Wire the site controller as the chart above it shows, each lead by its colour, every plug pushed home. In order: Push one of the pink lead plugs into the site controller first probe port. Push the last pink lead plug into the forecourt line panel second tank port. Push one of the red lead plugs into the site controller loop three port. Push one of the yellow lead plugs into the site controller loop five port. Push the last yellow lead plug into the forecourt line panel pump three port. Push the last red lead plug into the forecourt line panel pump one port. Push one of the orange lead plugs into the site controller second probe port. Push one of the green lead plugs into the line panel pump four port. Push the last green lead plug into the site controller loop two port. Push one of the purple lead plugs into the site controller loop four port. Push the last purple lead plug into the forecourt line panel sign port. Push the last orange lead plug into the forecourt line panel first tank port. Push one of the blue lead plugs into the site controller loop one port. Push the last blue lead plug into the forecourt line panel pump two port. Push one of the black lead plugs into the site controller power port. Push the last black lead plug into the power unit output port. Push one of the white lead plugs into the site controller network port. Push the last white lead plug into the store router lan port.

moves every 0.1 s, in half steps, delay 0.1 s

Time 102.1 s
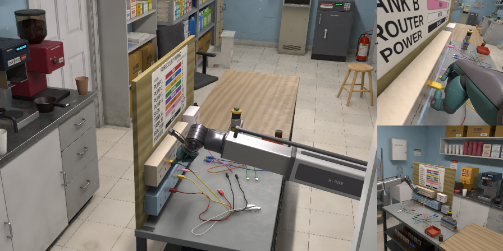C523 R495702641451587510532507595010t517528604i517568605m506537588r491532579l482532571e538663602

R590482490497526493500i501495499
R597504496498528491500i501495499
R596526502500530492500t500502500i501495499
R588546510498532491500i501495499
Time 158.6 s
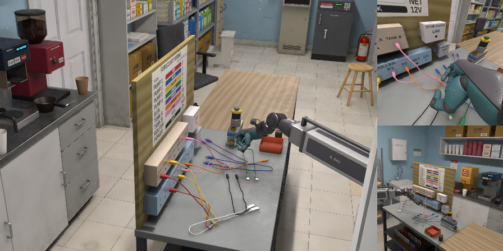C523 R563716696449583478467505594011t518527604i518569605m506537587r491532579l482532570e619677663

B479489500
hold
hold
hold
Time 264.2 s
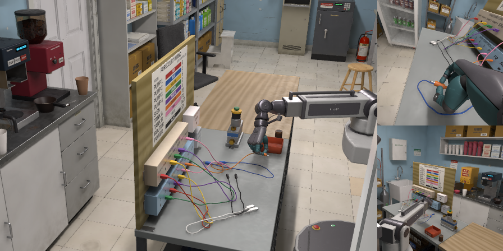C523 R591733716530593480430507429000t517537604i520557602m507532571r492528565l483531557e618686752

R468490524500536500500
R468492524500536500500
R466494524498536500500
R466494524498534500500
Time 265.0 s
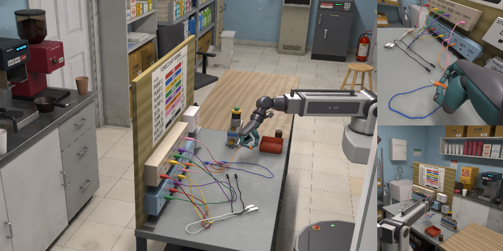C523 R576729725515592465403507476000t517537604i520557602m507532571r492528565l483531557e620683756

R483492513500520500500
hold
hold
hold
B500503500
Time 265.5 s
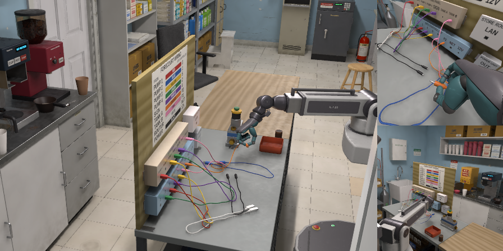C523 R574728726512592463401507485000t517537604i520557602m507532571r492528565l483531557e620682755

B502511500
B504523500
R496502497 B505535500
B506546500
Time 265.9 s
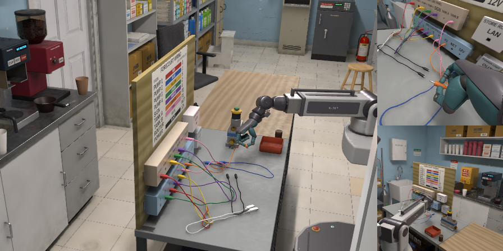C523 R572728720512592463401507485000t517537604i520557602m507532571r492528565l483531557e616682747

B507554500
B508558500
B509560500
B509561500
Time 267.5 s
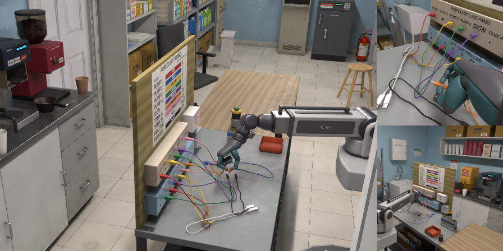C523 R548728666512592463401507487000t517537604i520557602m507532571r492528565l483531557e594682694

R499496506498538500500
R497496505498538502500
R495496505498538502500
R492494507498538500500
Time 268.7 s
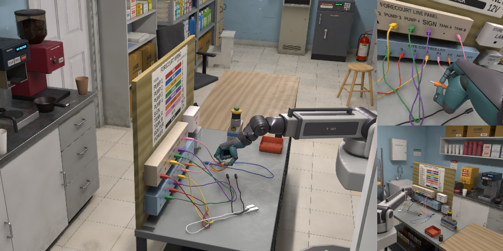C523 R541722669476590464426507567000t517537604i520557602m507532571r492528565l483531557e599678677

R481476510500536502500
R480474510498536502500
R478472510498538502500
R475470511500538502500
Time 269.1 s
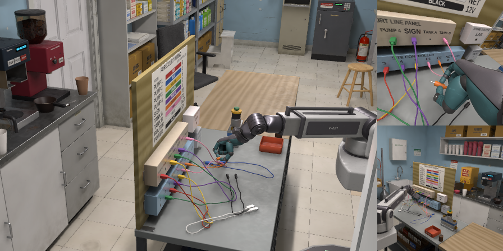C523 R537716671466589471448507585000t517537604i520557602m507532571r492528565l483531557e593673671

R475468511500538502500
R473466511500538502500
R471464512500538502500
R468464514500538502500
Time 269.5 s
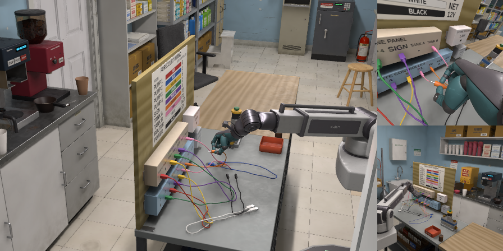C523 R531709674457589482475507597000t517537604i520557602m507532571r492528565l483531557e584667665

R464464515500536502500
R462468516500536500500
R457486520502538500500
R455506519502538502500
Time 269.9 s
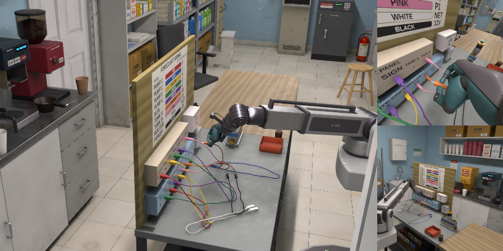C523 R523701677453588495504507600000t517537604i520557602m507532571r492528565l483531557e569661660

R457528518500536502500
R462542515500534502500
R458534514502524502500
R456516513500512500500
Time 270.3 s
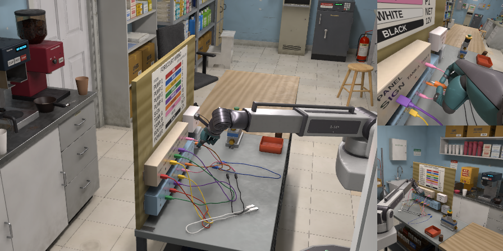C523 R514708681452587508530507595000t517537604i520557602m507532571r492528565l483531557e554668658

R469508510500506500500
R487502505500502500500
hold
R499498504
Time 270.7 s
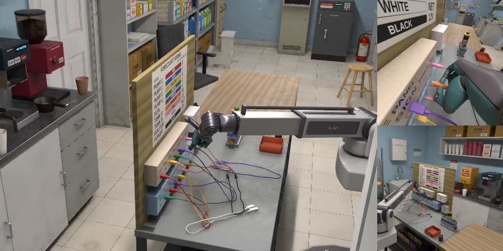C523 R508709682453587511534507594000t517537604i520557602m507532571r492528565l483531557e549668658

hold
hold
hold
R499498504496500491500
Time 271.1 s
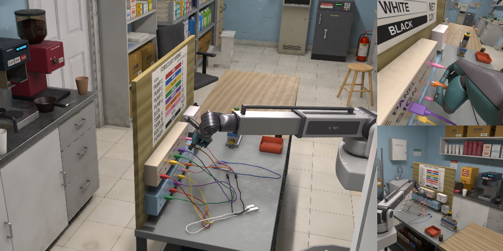C523 R508709683453587510534507594000t517537604i520557602m507532571r492528565l483531557e549668658

R496494507494500482500
R492494507494498480500
R492494507494498480500
R493496505495500487500
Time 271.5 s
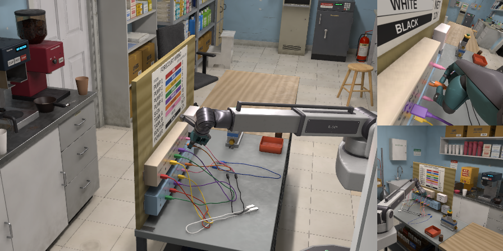C523 R507709683465594506534507594000t517537604i520557602m507532571r492528565l483531557e542664661

R493498505
R493500505
R493500505
R495500505
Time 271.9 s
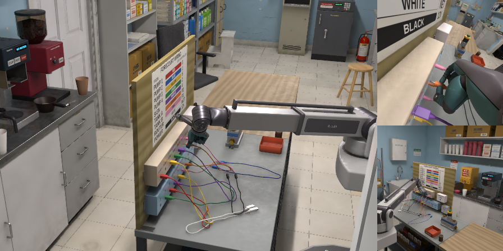C523 R506708684467594505534507594000t517537604i520557602m507532571r492528565l483531557e540664662

R495498503
R497498504
R497500504
hold
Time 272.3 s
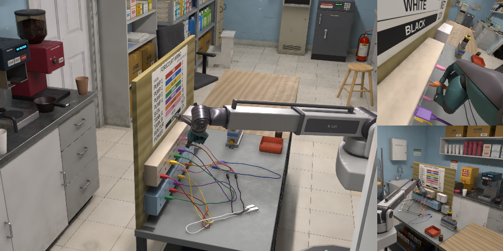C523 R506708684467594505534507594000t516537604i520557602m507532571r492528565l483531557e540664662

hold
R491498502502500502500
R487498503503502507500
R485500505502504511500
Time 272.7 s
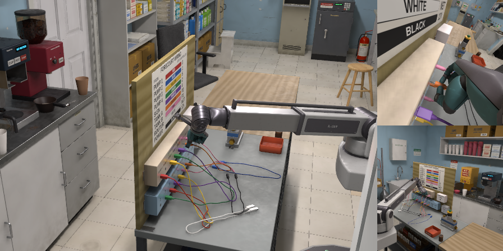C523 R505708684465593506535507593000t515538604i520557602m507532571r492528565l483531557e540664661

R480502506504506511500
R478502508504506511500
R478504506503506513500
R480502506505506515500
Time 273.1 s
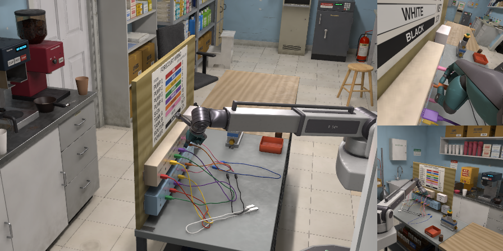C523 R502708684457590511539508592000t515538604i519557603m507532571r492528565l483531557e539666660

R482502506505506513500
Rt505519487i503484488m500501499r500501498
R498500502502500502500t503515491i502488492l500501500
hold
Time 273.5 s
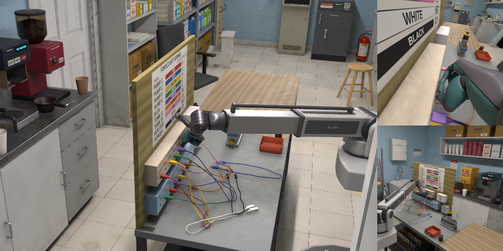C523 R500708685452586514540508591000t517543601i520552600m507532570r492529564l483531557e539667659

Rt503512493i502491494r499500498l501500500
Rt503512492i502490493l501500500
Rt504514490i503488491
R504500501t504515489l500500501
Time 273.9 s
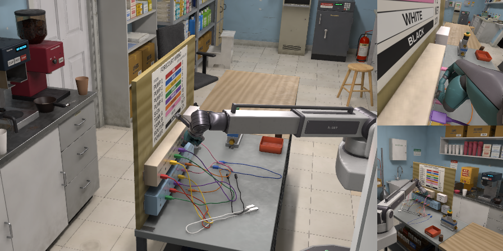C523 R500708685451586514540508591000t516544602i520552601m507533570r492529564l483531556e539667659

R528502496t503511493i502491494m500500503r500500503l501500503
R556504485t502502499i501498499m500501506r500499506l500500505
R579512476498498498500t501495502i499504502m499503514r500501509l500501512
R590524472497496495500t501494502i499505502m499502509l500501508
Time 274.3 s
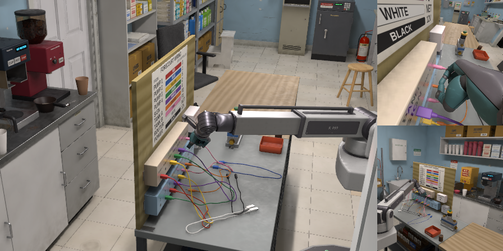C523 R511709682452586513539508592000t517542603i520553602m507534577r492528570l483531562e550669657

R582546470496490491500m499503508r499501505l500501504
R565568471497486487500t500498500m500501505r499501503l500501502
R550584474495484485500m500501505r500501503l500501502
R537590477495484485500m500501502l500501502
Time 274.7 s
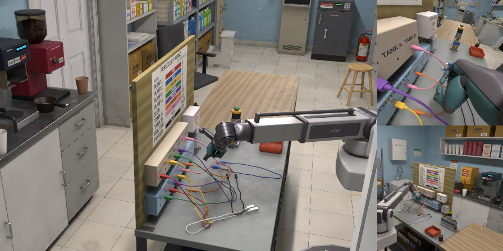C523 R527724674458590507531507595000t517538604i519557604m506536586r491530576l482532567e565679654

R512594484497484485500m500501501r500501502l500501502
R484596487497484485500l500500503
R456578478496490489500t500501500
R437554468l500500501
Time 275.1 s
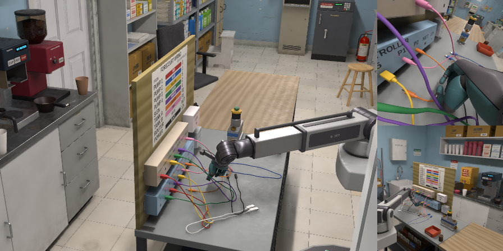C523 R524744670466594501522507597000t517538604i519558604m506537587r491531578l482532570e561694651

R437528468l500500501
R450508475500498500500
R470498486
R489496496
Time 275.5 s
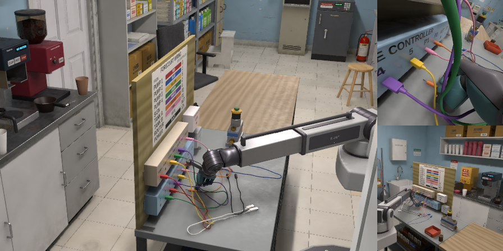C523 R514747664467594501521507598000t517539604i519558604m506537587r491531578l482532570e551698646

R496498501
Rt501500501
R500500502
hold
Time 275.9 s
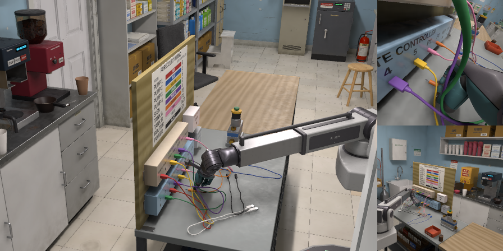C523 R513747664467594500521507598000t517539604i519558604m506537587r491531578l482532570e550697646

Rt501500500
hold
R497502504
R488512516500504500500t500500499
R480520528500506500500t500498499i499502500
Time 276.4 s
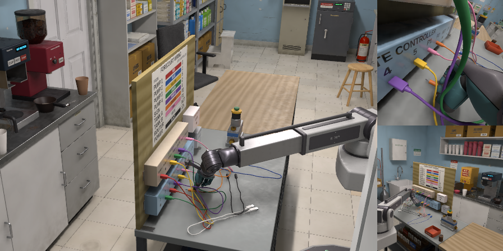C523 R512748665467594501522507597000t518539604i519558604m506537587r491531578l482532570e549698647

R483518523t500493501i499505501
R492508511500502500500t501489501i499508502
R497502505t501490501i499506501
R499502504t500493500
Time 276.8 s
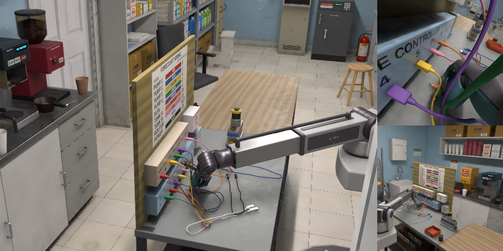C523 R510751668467594502524507597007t518529605i518564605m506537587r491531578l482532570e547701649

R500504502t500496499
R500504500i500501500
R500506500t500500499
R500508502t500502499
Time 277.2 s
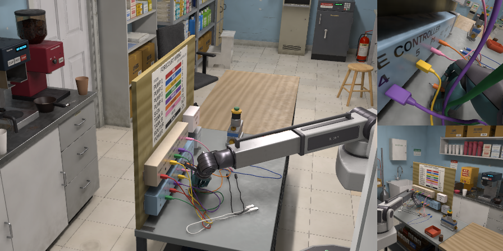C523 R510752668467594502524507597011t518525604i518566605m506537587r491531578l482532570e547702649

R498510502t500503499
R498512502t500503499
R500514502t500502500
R500512502i500498500
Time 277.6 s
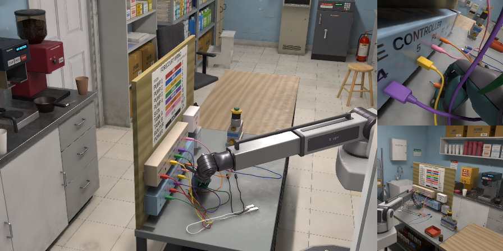C523 R510755668467594502524507597008t518528603i518566605m506537587r491531578l482532570e546704648

R500510500t500503501i501496500
R500510500t500504501i500496500
R498510500498500500500t500504501i500497501
Rt500503500i500497501
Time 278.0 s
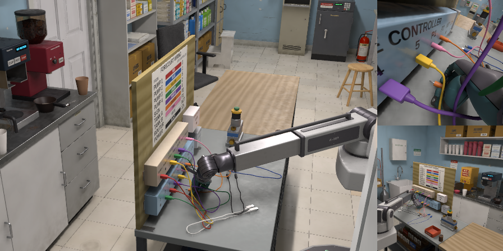C523 R510755668467594502524507597002t518532604i519560603m506537587r491531578l482532570e546705648

Rt500503500
Rt499503501i500497501
Rt499500500i499500501
Rt500507497i501494497m500499498r500499497l501500499
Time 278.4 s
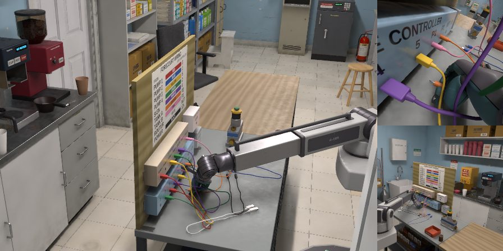C523 R510755667467594501524507597000t518534604i519558603m506537587r491531578l482532570e546705648

Rt501515492i503487492m500498496r500499496l501499496
R500506502t502519490i504484489m500498496r500499496l502499496
R507500508m500498496r500499496l502499496
R514496511t501518489m500498496r500499496l502500496
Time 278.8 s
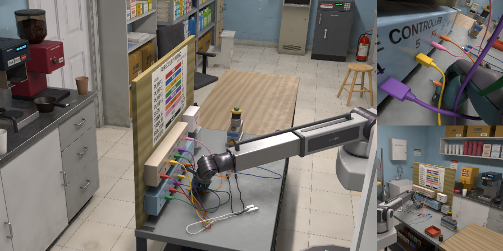C523 R511755668467594501524507597000t519536604i519556602m506535583r492530575l483531566e547704649

R520496512t501519488i504484489m500499496r500499496l501499496
R520496512t501517489i503485490m500499496r500499496l501499496
R520496512t501513492i503489493m500499496r500499496l500499496
R520498512t501509495i502492496m500499496r500499496
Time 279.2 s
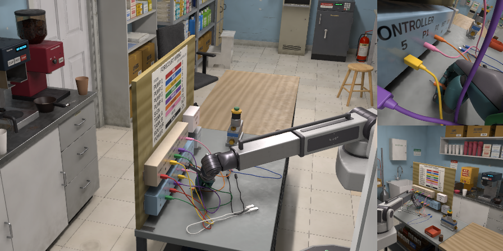C523 R515755670467594501524507597000t518536605i519556603m507533578r492529570l484530560e552704651

R520498512m500499496r500499496l500500498
R520498512m500499496r500500496l500501498
R518498510m500499496r500500496
R520498510
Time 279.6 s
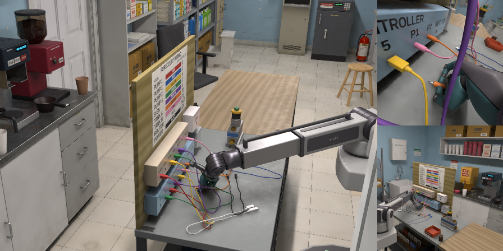C523 R520754672467594501524507597000t518536605i523556604m507532573r492528566l483531557e556703653

R520498512t501509494m500500497r500500497
R518496512
R511496508
R503494505
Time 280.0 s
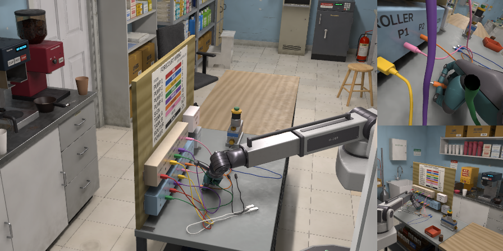C523 R523754674467594501524507597000t517536605i523556604m507532570r492528565l483531557e560703655

R500490502
R500484502
R500476502
R500468502
